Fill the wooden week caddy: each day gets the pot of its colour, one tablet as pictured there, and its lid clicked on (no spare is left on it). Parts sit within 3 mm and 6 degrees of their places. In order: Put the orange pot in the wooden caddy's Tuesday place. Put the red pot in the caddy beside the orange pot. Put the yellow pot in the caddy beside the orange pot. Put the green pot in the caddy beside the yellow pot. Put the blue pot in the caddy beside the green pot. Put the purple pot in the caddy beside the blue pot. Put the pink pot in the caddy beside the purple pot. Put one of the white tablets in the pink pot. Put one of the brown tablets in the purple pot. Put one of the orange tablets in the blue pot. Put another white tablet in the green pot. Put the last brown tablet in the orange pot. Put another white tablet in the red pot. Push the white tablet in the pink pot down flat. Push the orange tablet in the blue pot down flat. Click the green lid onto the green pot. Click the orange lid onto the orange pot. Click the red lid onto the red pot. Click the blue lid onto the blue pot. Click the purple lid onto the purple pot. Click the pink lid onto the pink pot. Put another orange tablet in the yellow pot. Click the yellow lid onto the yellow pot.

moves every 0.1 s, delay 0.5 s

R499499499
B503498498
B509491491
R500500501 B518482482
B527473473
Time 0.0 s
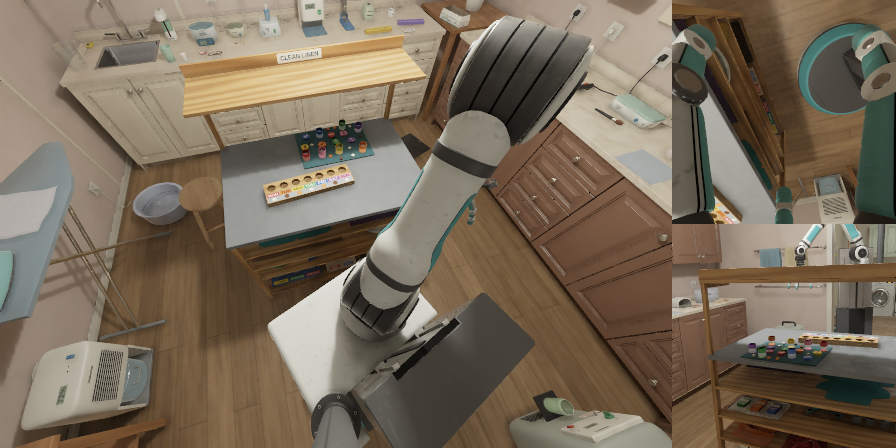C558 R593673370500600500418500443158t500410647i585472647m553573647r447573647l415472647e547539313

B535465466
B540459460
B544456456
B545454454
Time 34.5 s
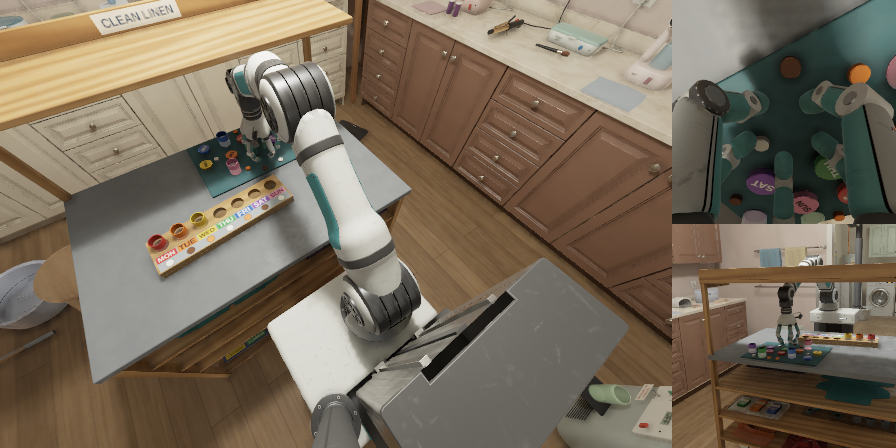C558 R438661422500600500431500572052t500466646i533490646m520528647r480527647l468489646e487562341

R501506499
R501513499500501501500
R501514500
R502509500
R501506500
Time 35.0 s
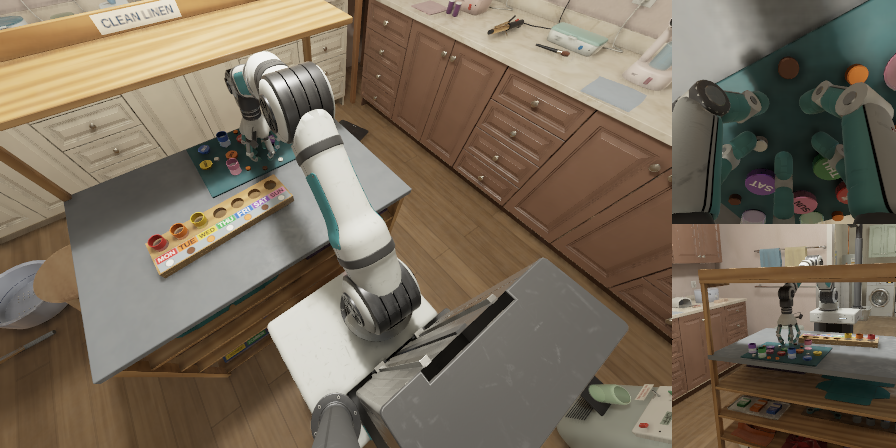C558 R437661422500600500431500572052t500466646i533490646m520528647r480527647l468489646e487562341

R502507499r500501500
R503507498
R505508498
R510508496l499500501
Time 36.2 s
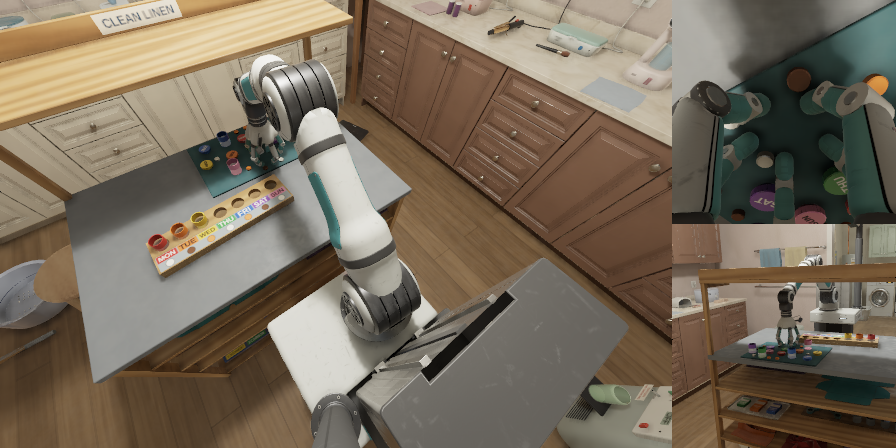C558 R442665421497600501432497573060t500468646i533490646m527538648r480528646l469491646e490559340

Rt500501499i500499500m496494499r499500500l497496501
Rt500498500i499497501m498498501r498500501l495495502
Rm500500501l493495502
Rt500497501i501495502m501502501r496502502l490495503
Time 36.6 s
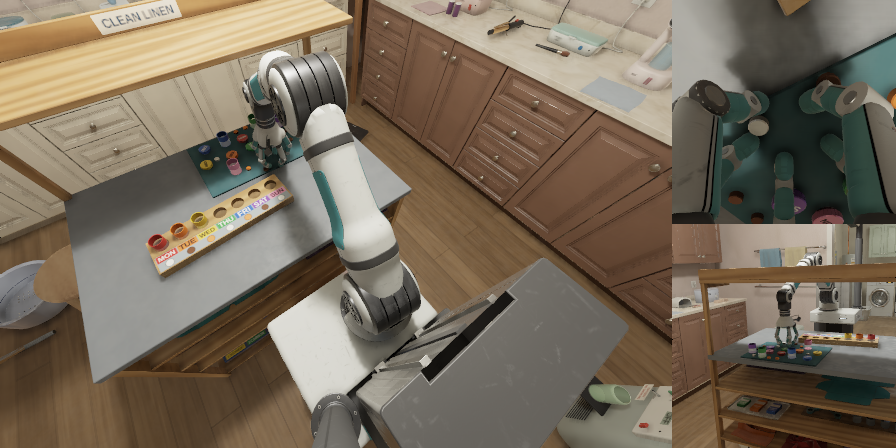C558 R447665420497600501432497573059t500464647i533489646m524534647r480528646l469492646e492557339

R503504498i501494502m502503501r496503502l490495503
R501500498t500498500i502493502r495503502l489495503
R501493499m502503501r495504502l489495503
R501487501501499500500i503496501m501501500l491495502
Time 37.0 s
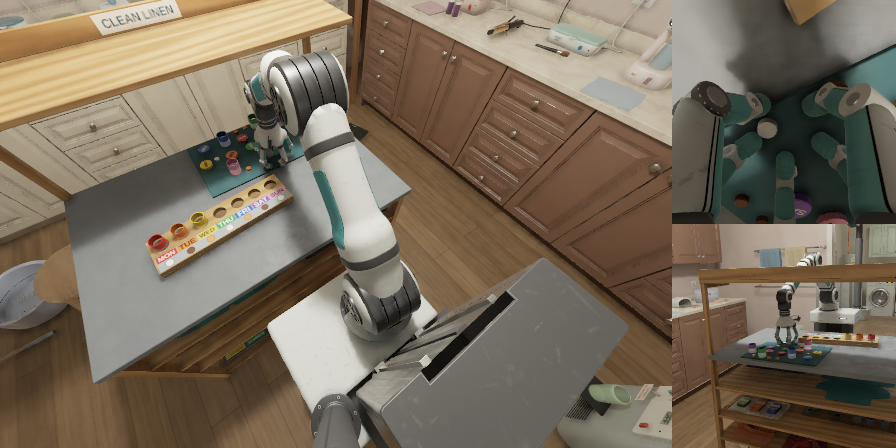C558 R448666419498600501432499573051t500466646i533492646m520527646r481527646l471491645e492557339

R496484510505496502500i501501500r500501500l499499500
R490486520508494504500i500503500r501499499l504502499
R484489530511491506500i500503499r502499499l506503499
R480492538514490506500l504503499
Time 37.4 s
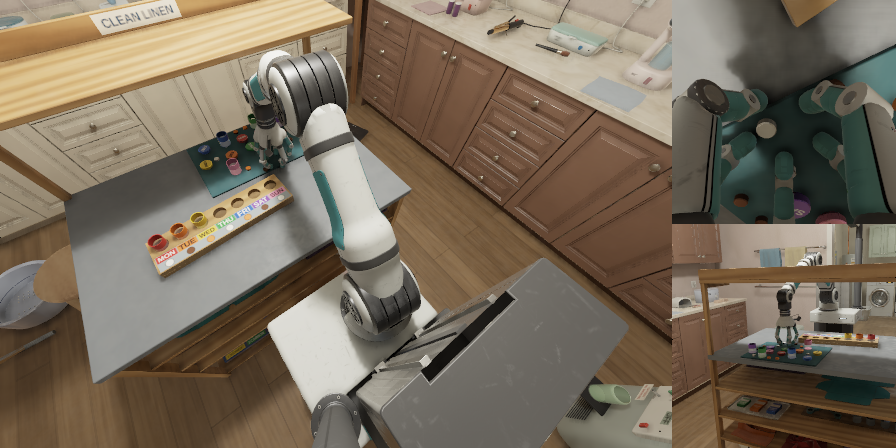C558 R448665419500600500431500573057t500464647i534486647m521530647r478529647l463487648e492557338

R477492543515490506500
R475493545516490506500
R474493547516490505500
R474492547516490505500
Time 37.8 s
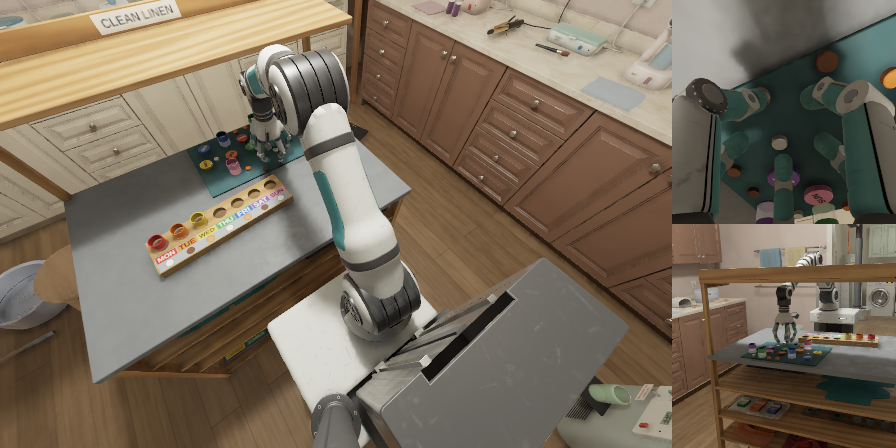C558 R443659427494599510426489566058t500463647i535488647m522530647r478530647l463487647e492556338

R475490545517490504500
R477487542517490503500
R481485535515491503500
R485486527512493502500
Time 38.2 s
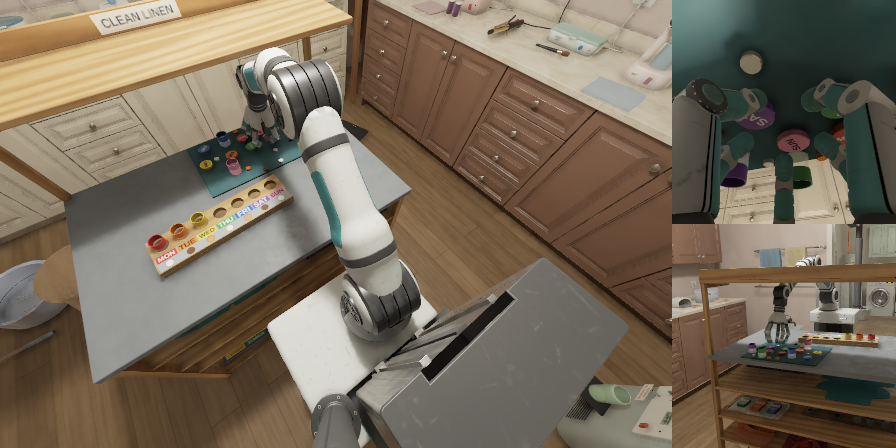C558 R432656447484594530419470550058t500463647i535489646m522530647r478530647l465489647e489563343

R492490515507496501500
R497496505
hold
hold
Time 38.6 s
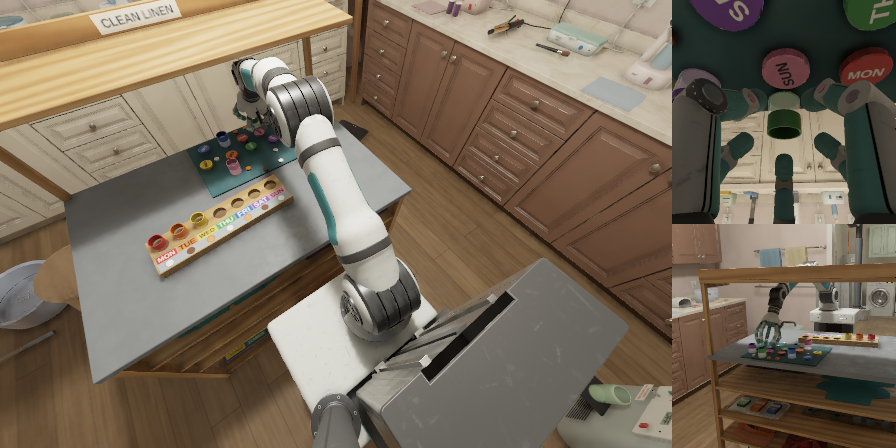C558 R422652465474585547414458530058t500463647i535489646m522530647r478530647l465489647e486572349

hold
hold
R502499499
hold
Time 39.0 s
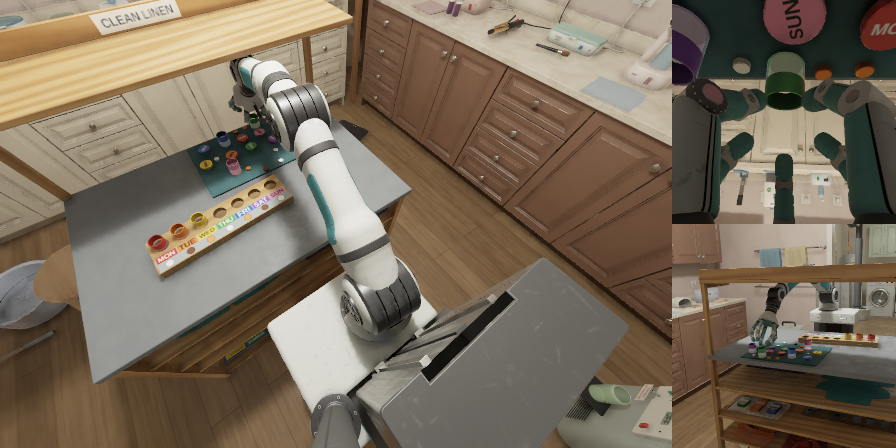C558 R420649469472581551414455524058t500463647i535489646m522530647r478530647l465489647e485575350

R502499500
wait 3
R501508499496500498500
R501516499492500495500
R500519500490500494500
R500516500491500495500
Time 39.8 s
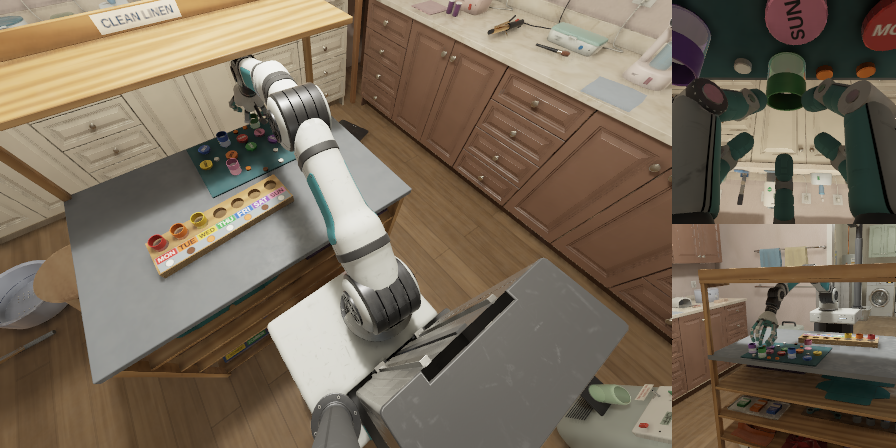C558 R420649469472581551414455524058t500463647i535489646m522530647r478530647l465489647e486575350

R500513500493500496500
R501509500494500497500
R501505499
hold
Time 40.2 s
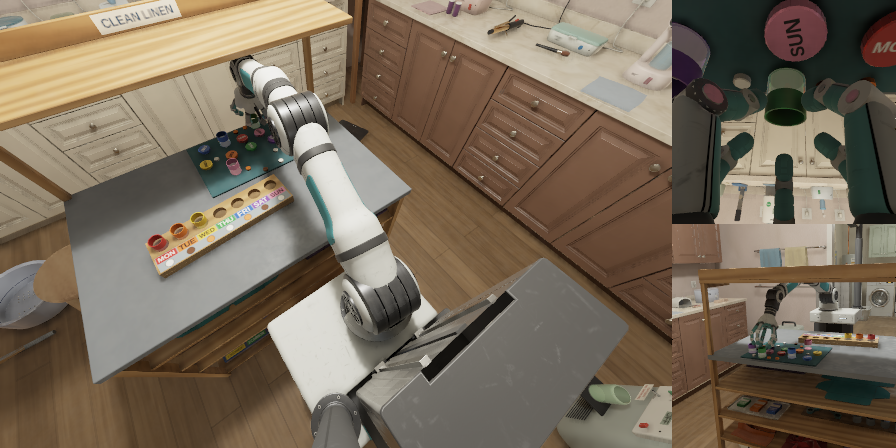C558 R420654469476586544412461527058t500463647i535489646m522530647r478530647l465489647e484580352

hold
hold
hold
R501500499t500503500i497501500m498497500r502497500l504501500
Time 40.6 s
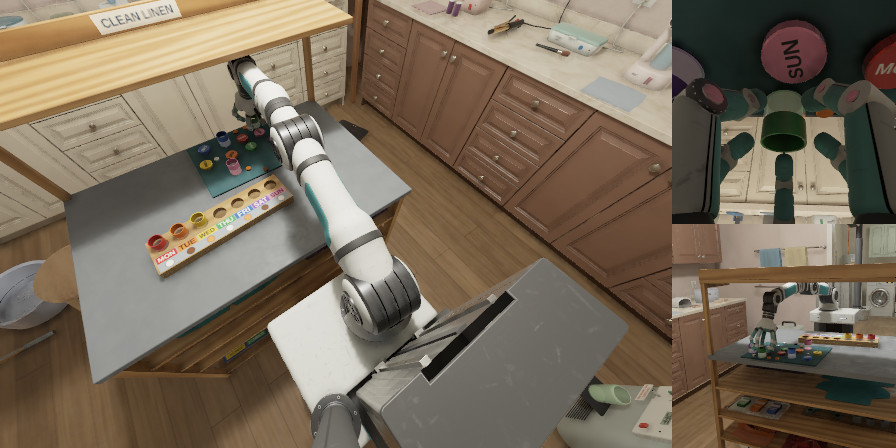C559 R420660469481592535410470531058t500463647i535489646m522530647r478530647l465489647e481597357

R501501499500500499500t500505500i496501500m497496500r503495500l505502500
R501502499t500505500i496501500m497496500r503495500l505502500
R501501499500500500500t500505500i496501500m497496500r503495500l506502500
Rt500505500i496501500m497496500r503495500l506501500
Rt500505500i496501500m497496500r504495500l506501500
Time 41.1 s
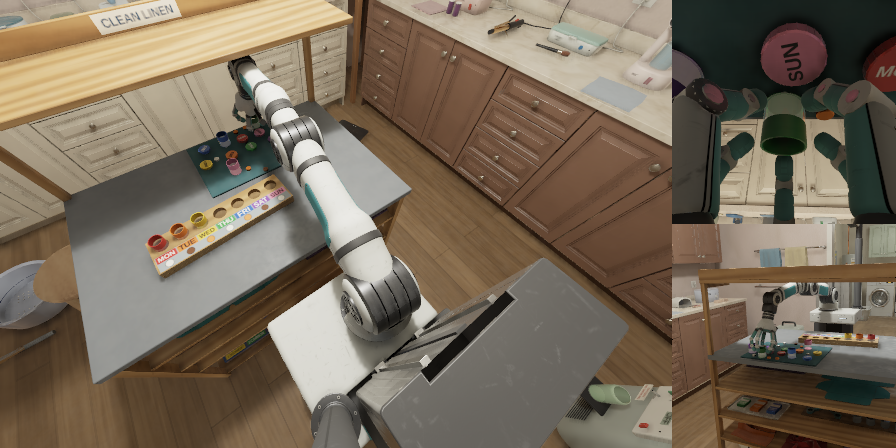C558 R420660469481592535410469531056t500464647i535489646m521530647r479530647l465489647e481596357

Rt500505500i496502500m497496500r504495500l506502500
Rt500505500i496502500m497496500r501499500l506502500
R502496498t500500499i495502500m497496500l506502500
R501492496t500502499i498500499m499499499r502496498l503501498
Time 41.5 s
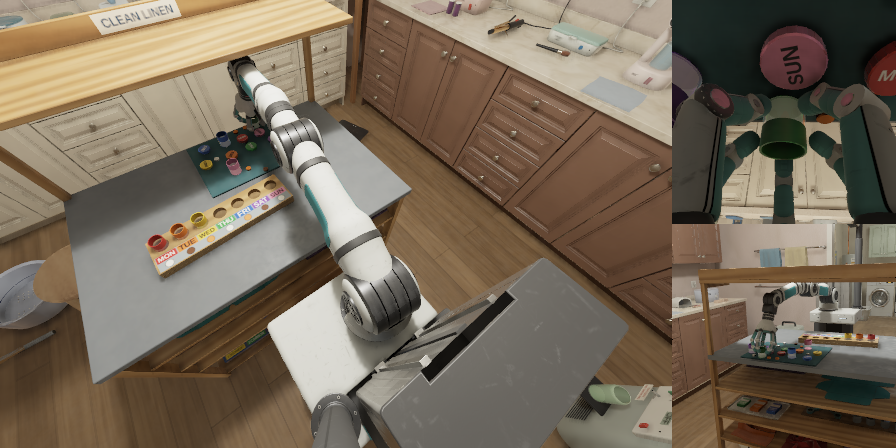C558 R420661469481592535410470531043t500471647i530490646m518525647r482524647l472491647e481598358

R498488490502500501500t500505498i494501497m497495497r506491496l507502496
R495488484503501502500t500509497i490503495m494491495r508488494l511504494
R493488476505501503500t500510496i487504494m492490494r509487494l514505493
R492491469505501504500r508488494
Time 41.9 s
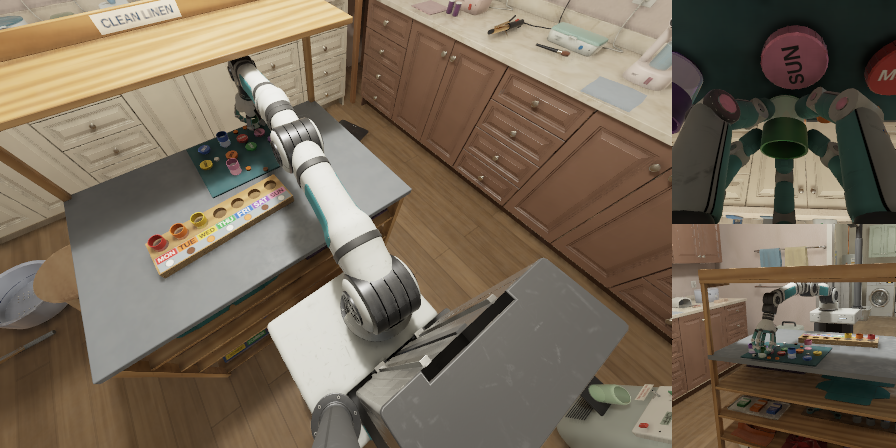C558 R420660469481592535410470531038t500474647i527492647m515521647r484523648l476492648e481597357

R492490461505502504500
R493490453504502503500r507489494l512505494
R494489448503502502500
R495489445501503501500
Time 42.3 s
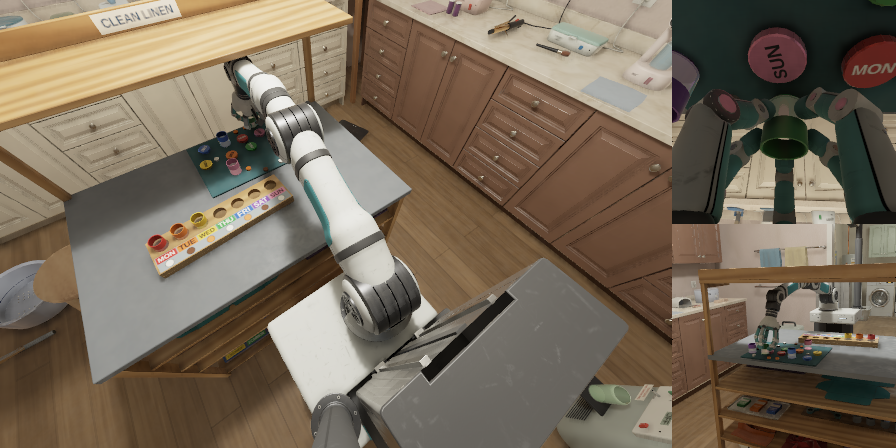C558 R418656463479590539411466530034t500475647i526492647m515520646r486521647l478492647e482581352

R496488444500503500500
R498488444499503500500
R499490444498503500500
R499492444497504499500
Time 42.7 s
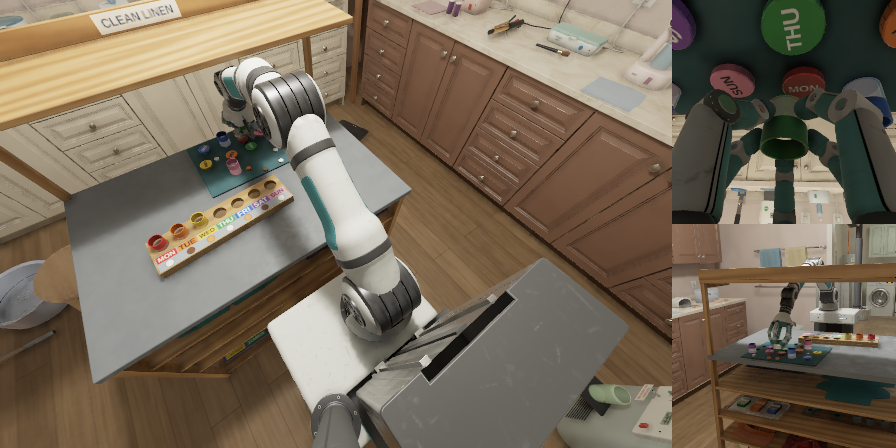C558 R414652445476586546414460530034t500475647i526492647m515520646r486520647l478492647e484561338

R499495444496504498500
R500498444496503498500
R501501444496503498500
R501503444496503498500
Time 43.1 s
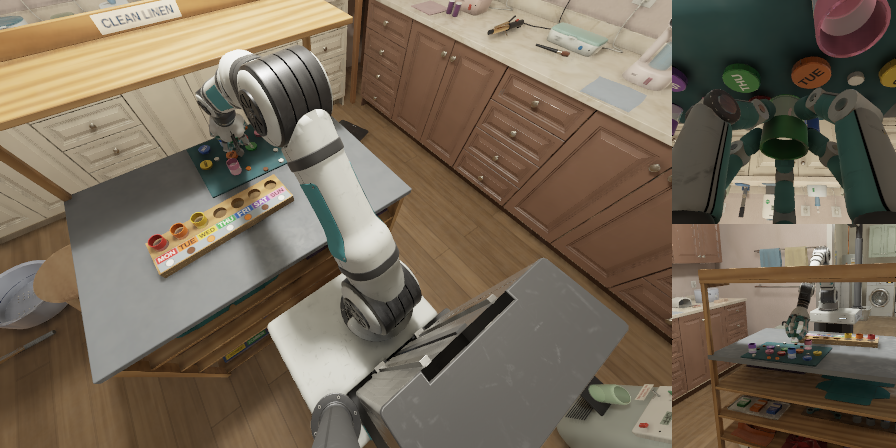C558 R412647421478586547415459534034t500475647i526492647m515520646r486520647l478492647e487548323

R501505444495503498500
R501507444495503498500i487503494m493491495r506489495
R501507446496503498500
R502507450497503498500
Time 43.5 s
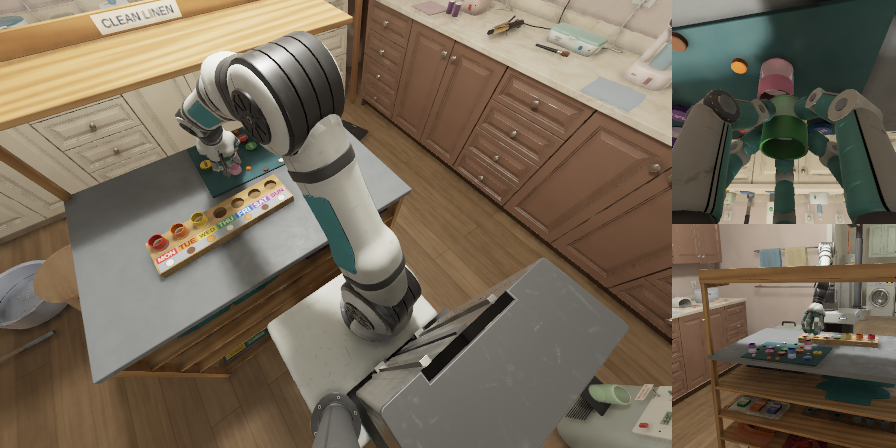C558 R412646397482588543416463540034t500475647i526492647m515520646r486520647l478492647e490541311

R502507457497502499500
R502506466497502499500
R501504477
R501501489
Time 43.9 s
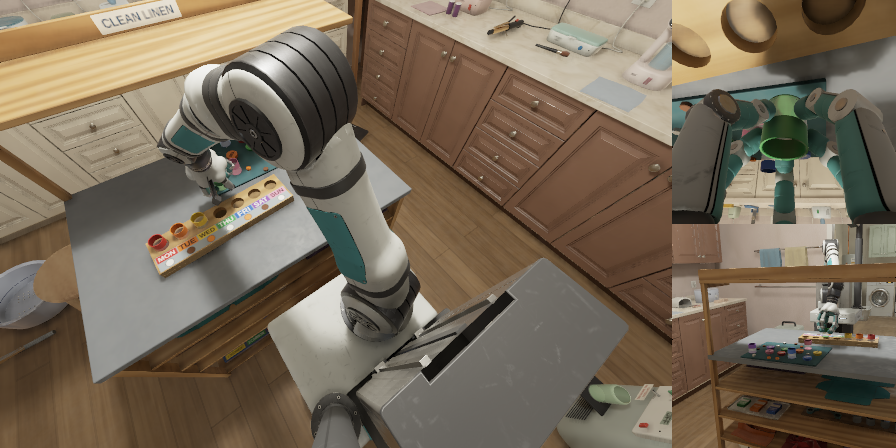C558 R412649373487591539417468546034t500475647i526492646m515520646r486520647l478492647e492537302

R501500497499500500500
hold
R501499500
R502500501499500499500
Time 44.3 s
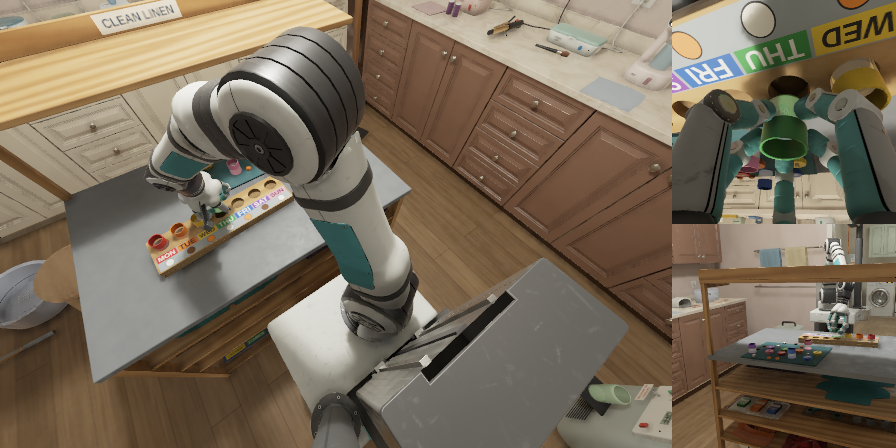C558 R412652358489592537418471550034t500475647i526492646m515520646r486520647l478492647e493536298

R502504502497500498500
R501507502496500498500
R501508501
R502507500
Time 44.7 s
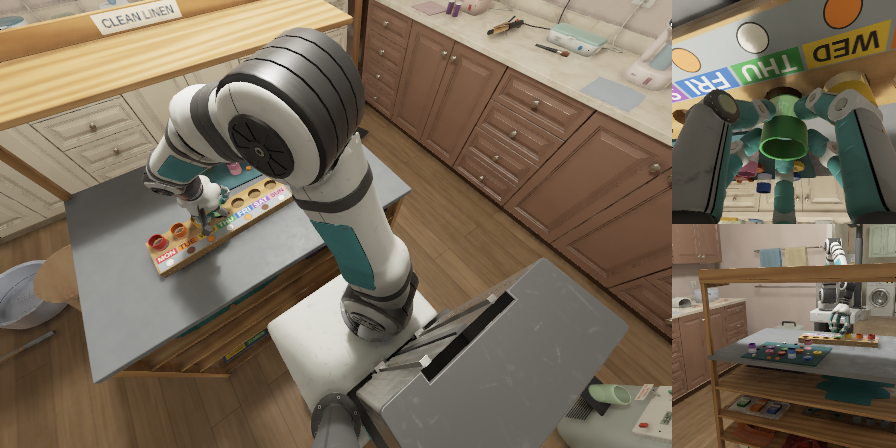C558 R412652358490593536418471550034t500475647i526492646m515520646r486520647l478492647e493536297

hold
hold
hold
R501499500
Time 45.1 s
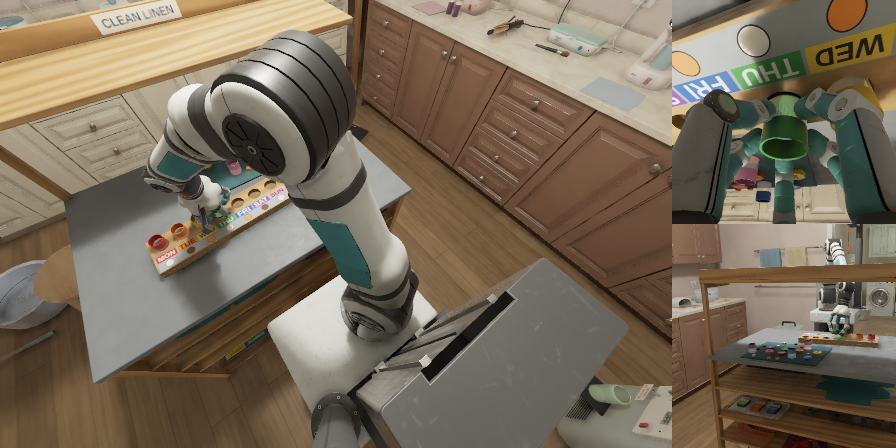C558 R412655358492594532417475551034t500475647i526492646m515520646r486520647l478492647e491537299

Rt500508496i489502495m495493496r504491496l510505495
R501500500t500503499i496501499m498497499r502497499l504502499
Rt500499500i501500500m500501500r500501500l499500500
R501501500
Rt500499500m500501500r500500499
Rt500499500i501500500m501500500r499500500l499500500
Rt500497500i502499500m502502500r498502500l498499500
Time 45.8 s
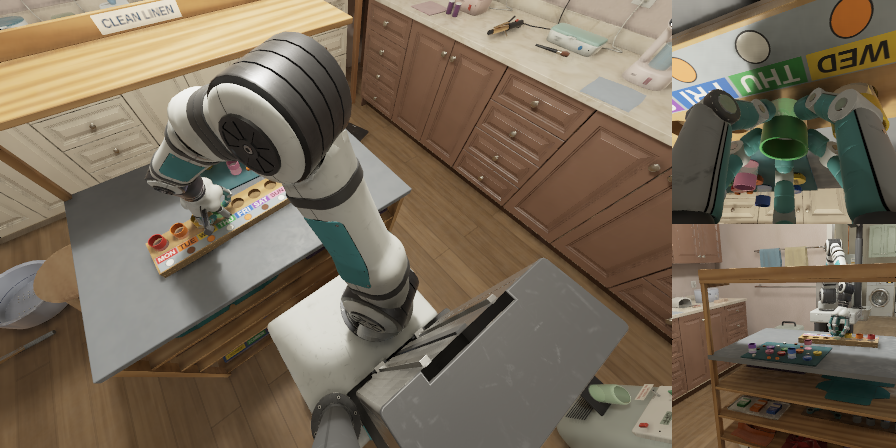C558 R412656358492594532418475551034t500475647i526492646m515520646r486521647l478492647e490537300

R502497499t500494500i506498500m504505500r495506500l492497500
R502493499t500492500i508497500m505507500r494507500l490497500
R501486500i506498500
R501480500i502499500r498503500
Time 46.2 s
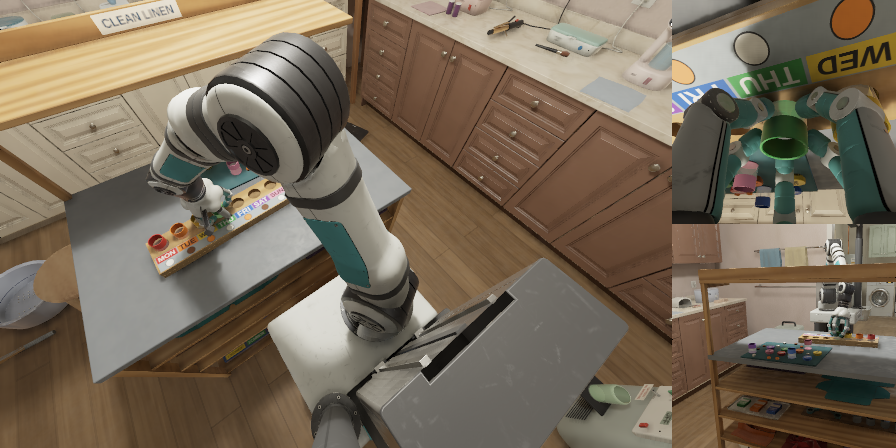C558 R412657358492594532418475551038t500473647i528491647m516522646r485522647l476492647e490537300

R501481500l499500499
R501485501m500501500
R498488509500499500500
R496491518501498501500
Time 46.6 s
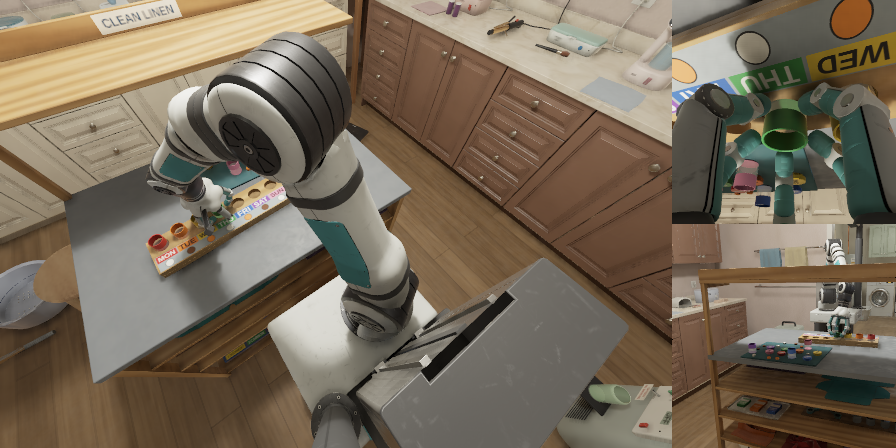C558 R412655358492594532417475551051t500466647i534489647m520526646r480528647l468489647e492537299

R494494529502496501500
R492496538503495502500
R491499545504494503500
R492500549504494503500
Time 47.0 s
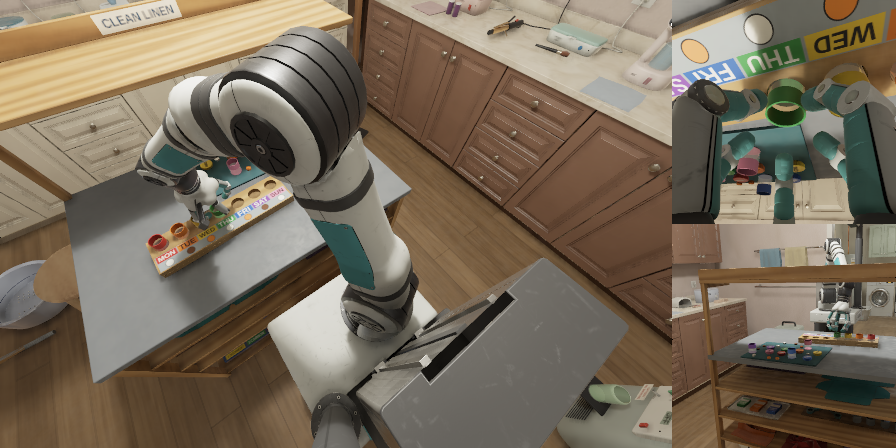C558 R412648359492594532417475551056t500464647i535489647m521529647r479529647l466489646e494536298

R492501552504493503500
R492502554505493503500
R492503555506493503500
R492502555506492504500
